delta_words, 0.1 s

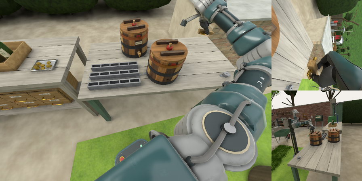R 437 315 623, 65 75 -11, 16 1 99, 2, tips 15 35 124, 16 58 126, 7 45 63, -10 43 56, -22 42 51. Base. Head -31 58. Camera 629, 0 85 53, 100 0 0

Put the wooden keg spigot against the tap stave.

R left 1 close 2t502519493i503481493r500500500l501499501 B496559476
